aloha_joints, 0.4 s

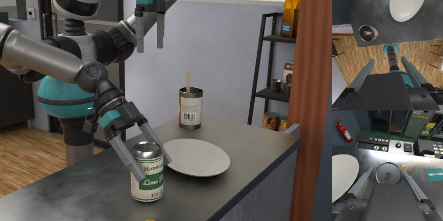R joints -41 124 32 108 -110 37 -121, 538 -282 1313, 70 2 -71, 4 -100 1, 80. L joints 142 29 -97 103 -41 98 -105, 275 45 1488, 0 0 -100, 0 -100 0, 80. Torso joints 505. Camera 997 -873 1679, -56 77 -31, 81 59 1
[2.481, 0.498, -1.689, 1.793, -0.722, 1.714, -1.833, 1.00, -0.723, 2.172, 0.551, 1.885, -1.912, 0.641, -2.118, 1.00, 0.505]

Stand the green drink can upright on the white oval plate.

[2.480, 0.498, -1.689, 1.792, -0.722, 1.714, -1.833, 1.00, -0.722, 2.169, 0.550, 1.891, -1.925, 0.642, -2.107, 0.71, 0.505]
